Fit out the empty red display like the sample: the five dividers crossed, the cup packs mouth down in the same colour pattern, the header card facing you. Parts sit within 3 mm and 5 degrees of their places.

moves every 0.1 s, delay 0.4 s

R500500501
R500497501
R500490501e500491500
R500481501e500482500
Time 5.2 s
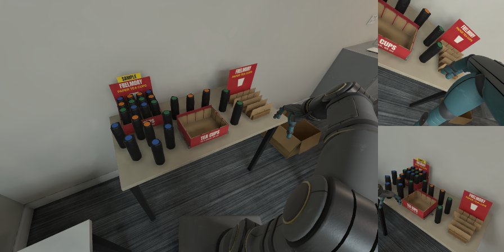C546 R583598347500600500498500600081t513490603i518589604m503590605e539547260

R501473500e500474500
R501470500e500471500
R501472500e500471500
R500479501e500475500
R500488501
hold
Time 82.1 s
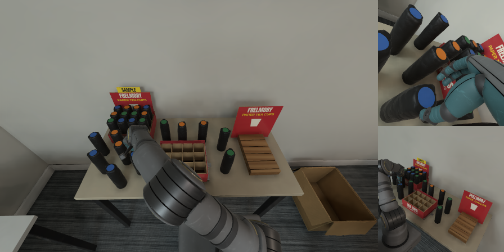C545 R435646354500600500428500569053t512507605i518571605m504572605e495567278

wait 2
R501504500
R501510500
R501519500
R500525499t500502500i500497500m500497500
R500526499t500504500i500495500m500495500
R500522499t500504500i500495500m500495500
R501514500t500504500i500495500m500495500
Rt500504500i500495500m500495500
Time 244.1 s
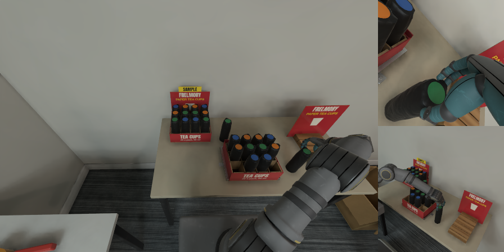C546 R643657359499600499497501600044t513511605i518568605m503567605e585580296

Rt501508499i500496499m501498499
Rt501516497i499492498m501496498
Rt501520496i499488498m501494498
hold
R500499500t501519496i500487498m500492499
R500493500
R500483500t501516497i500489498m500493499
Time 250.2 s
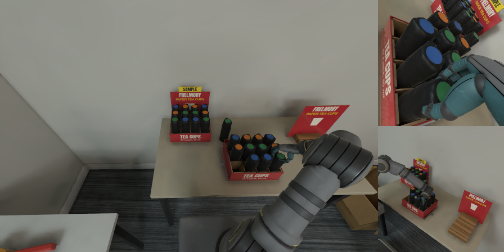C546 R607657351500600499427500569038t513513605i518563606m503564606e576569294

hold
Rt500498500i500503500
Rt500500499m501500500
Rt500501500
hold
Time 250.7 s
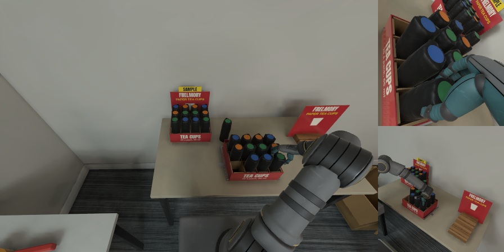C546 R607657351500600499427500569046t513510605i518567606m503568606e576569294

Rm500500499
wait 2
R500492501t500498500i500502500m500503500
R500482501
R499465502m500502500
R495453505500501500500
R485455519500505500500t500499500
R473465534500509500500
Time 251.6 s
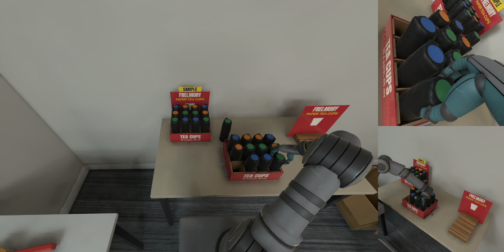C546 R607656351500600499427500569049t513509605i518570606m503571605e575568294

R463480547500511500500
R458491554500513500500
R456497556500513500500
R455499557501514500500
R454500557501514500500
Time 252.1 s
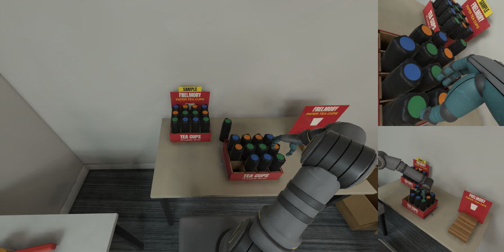C546 R602641357500600499431501573052t513507605i518571606m503572605e568563293

R454500557501514500500
R455500557501514500500
R455500557500514500500
R455500557500514500500
R455502557501514500500
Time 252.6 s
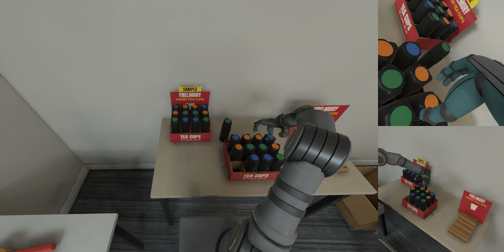C546 R584640379500600499446501584052t513507605i518571606m503572605e561564299

R457507554501513500500
R461514548501512500500
R472520535
R484522521501505500500
R494516509
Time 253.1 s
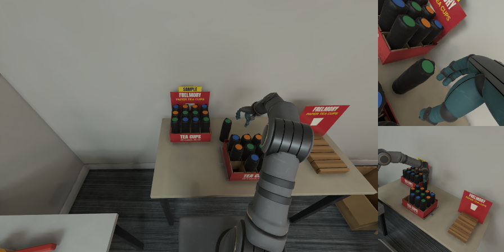C546 R565641403500600499465501594052t513507605i518571606m503572605e553571310

hold
hold
R500501500
hold
hold
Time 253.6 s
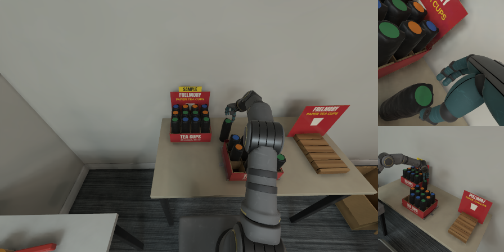C546 R558647412500600499472501596052t513507605i518571606m503572605e549578316

R500505499
R499511499
R498520499
R497525499t500502500i500498500m500497500
R497525499t500504500i500496500m500495500
R498522498
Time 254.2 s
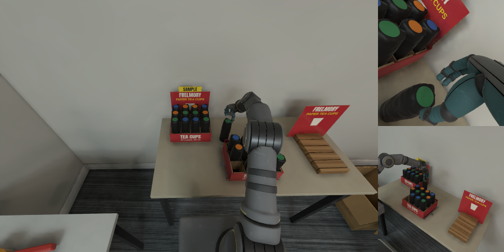C546 R557649412500600500472500596052t513507605i518571606m503572605e549578316

R499514499t500504500i500496500m500495500
Rt500504500i500495500m500495500
Rt500504500i500495500m500495500
Rt500499500i500494500m500501500
Rt500503500i499497500m500499500
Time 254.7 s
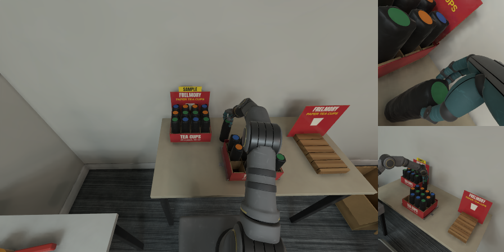C546 R556658412500600500472500596044t513511605i518567606m503567605e550581317

Rt501511498i499494498m500497499
Rt501516498i499493498m500495499
Rt501512498i500494498m500497499
R500499500t501512498i500492499m500496499
R500492500
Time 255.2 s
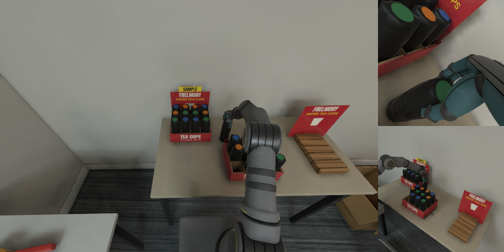C546 R556658412500600500472500596040t513512605i518563606m503564605e550581318

R500482500
R500464500e492487494
R500448499
R500436498
R499430495500499500500
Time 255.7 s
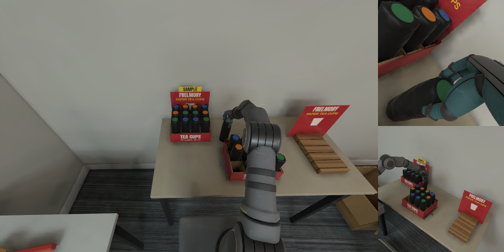C546 R556655412500600500472500596038t513514604i518563605m503564605e550580317

R498428489500498500500
R495429482500496500500
R492437470500493500500t500512498i500491498
R489446458499490500500t500514498i500490498m500495499
R488455447499487500500t500516497i500489498m500494499
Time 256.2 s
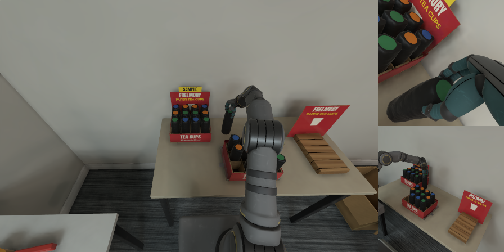C546 R556630410500600500470500596038t513514604i518563605m503564605e547572312

R489461440499486500500t501518497i499489498
R493465436499485500500t501520496i499487497m500492498
R497466435500484500500t502520496
R503466435499484500500
R508466435499484500500
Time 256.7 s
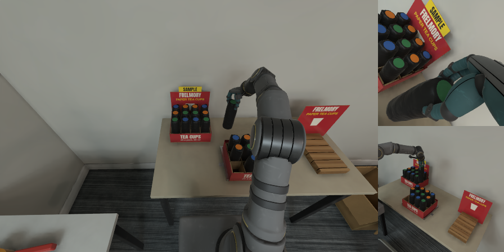C546 R552612395500600500459500591037t512514604i518563605m503564605e545558297

R514466437499484501500
R519469438499485501500
R522485443499486500500
R523505449499487500500
R518532462499490500500
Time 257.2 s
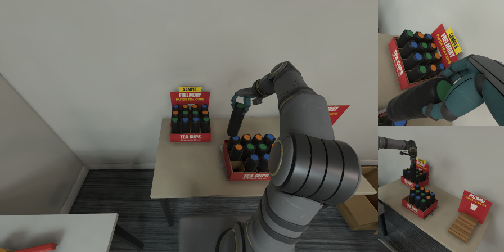C546 R554597367500600500439500579037t512514604i518562605m503563605e545550277

R513552476
R507565487500496500500t501517497i500489498m501493499
R504571494500498500500t501519496i500488497
R502571498i500487498
R501569499m500492498
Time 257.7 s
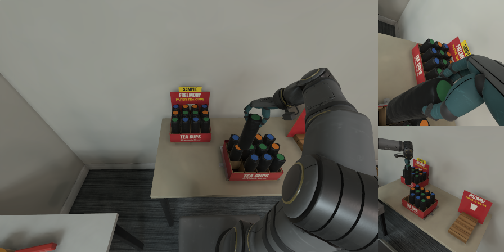C546 R561604350500600500428500570037t512514604i518562605m503563605e544548267

R500556500
R500541500
R500524500
Rt502517497i499489498m500493498
Rt502514498i499491498m500494498
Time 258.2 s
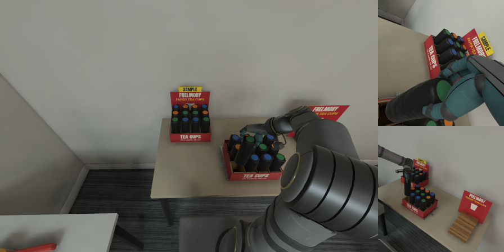C546 R562629349500600500427500569036t512514604i519562606m504563605e546549273

hold
hold
R500502501m500495499
R500505502
R500508502
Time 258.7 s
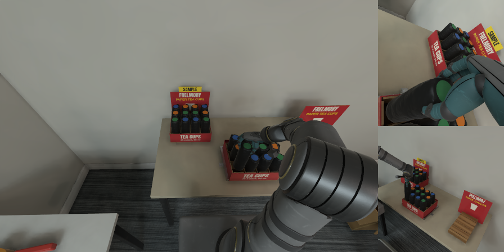C546 R562635349500600500427500569037t513513605i518562606m503563605e547550276

R500510502
R500509501
R500508501
hold
R501503500
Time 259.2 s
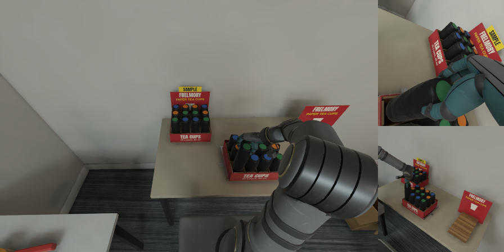C546 R562637350500600500427500569037t513513605i518562606m503563605e547550277

hold
hold
hold
R500505501
R500512501
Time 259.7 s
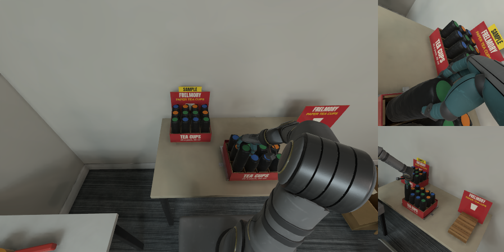C546 R562639350500600500427500569037t513513605i518562606m503563605e548550278

R500525501
R500535501500500499500
R500540500
R500537500
R500530500t500516497
R500522500t500511498i500494499m500496499
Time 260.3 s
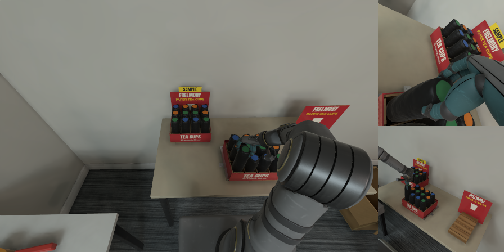C546 R562644350500600500427500569037t513513605i518562606m503563605e549551282

R500513500t500504500i500498500m500499500
Rt500499500i500501500m500501500
Rt500499500i500501500m500501500
Rt500499500i500502500m500502500
Rt501498500i500502500m500503500
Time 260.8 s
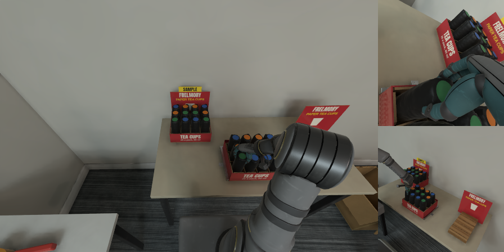C546 R562657350501600500427501569038t513513605i518562606m503563605e551554288

Rt501496500i500506500m500505500
hold
Rt500499500i500503500m500502500
Rt500501500
hold
hold
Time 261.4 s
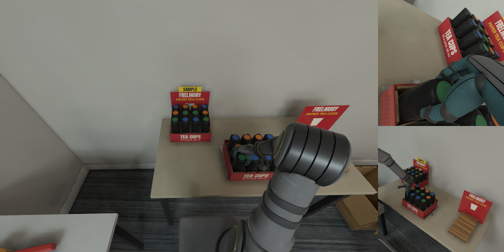C546 R562657350501600500427501569048t513509605i518569606m503569605e552555289

R500494500
R500488500t499501500
R500477500
R500468501
R500468501
R500474500
R501484500
hold
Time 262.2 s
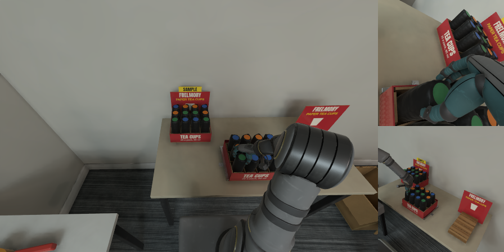C546 R562653350501600500427501569047t513509605i518569606m503569605e550553285

hold
hold
hold
hold
B500496500
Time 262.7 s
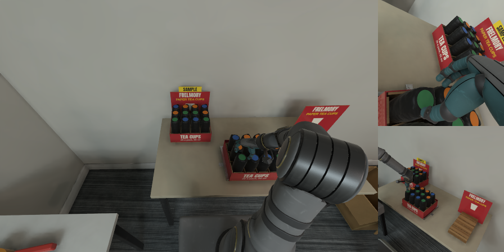C546 R562645350501600500427501569047t512510605i518569606m503569605e549551281

B501488500
B501478500
B502469500
B502461500
B502454500
B502448500
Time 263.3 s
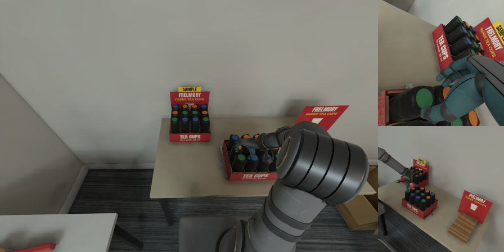C546 R564645350501600500427501569047t512510605i518569606m503569605e553551281

B503442500
B504437500
B504433500
B504430500
B503429500
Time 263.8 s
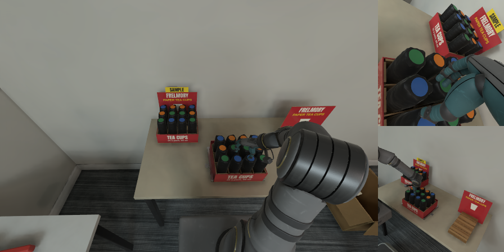C546 R566647347501600500428501570047t512510605i518569606m503569605e556553279

B503428500
B504429500
B504431500
B503435500
B503439500
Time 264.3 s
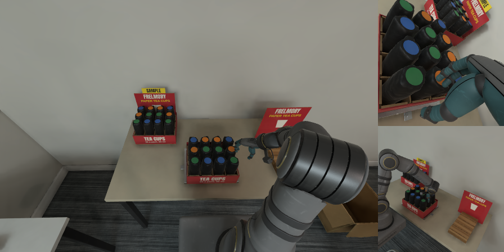C546 R565647347501600500428501570047t512510605i518569606m503569605e555553279

B503443500
B503449500
B502457500
B502465500
B502473500
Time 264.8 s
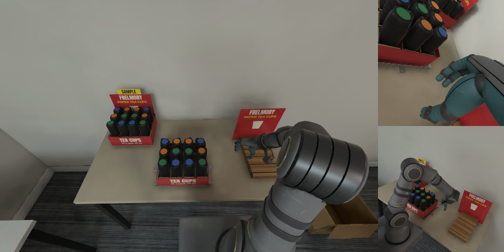C546 R570645350501600500427501569047t512510605i518569606m503569605e559551281

B501481500
B500490500
hold
hold
hold
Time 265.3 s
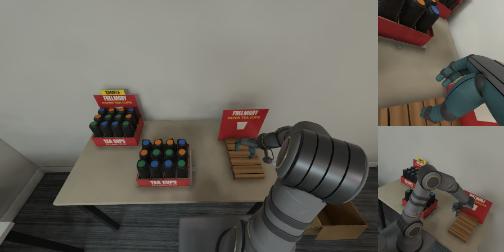C546 R564646348501600500428501569047t512510605i518569606m503569605e550552279

hold
R501499501
R502497507500502500500
R503494515500505500500t500503500i499497500m500497500
R506489529500511500500t500508500i499492500m500491500
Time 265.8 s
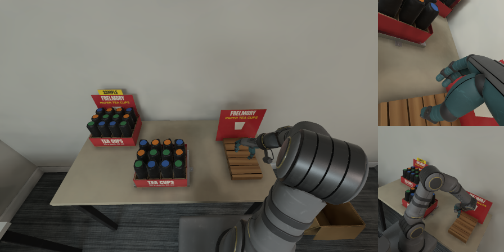C546 R562645349501600500429501570047t512510605i518569606m503569605e548551280

R508483542500515500500t500512500i500488500m500488500
R510479553500519501500t500512500i500488500m500489500
R512476559500521501500t500504500i500493500m500494500
R513475562501523500500t500504500m500496500
R513474563501523500500t500503499i500496499m500498499
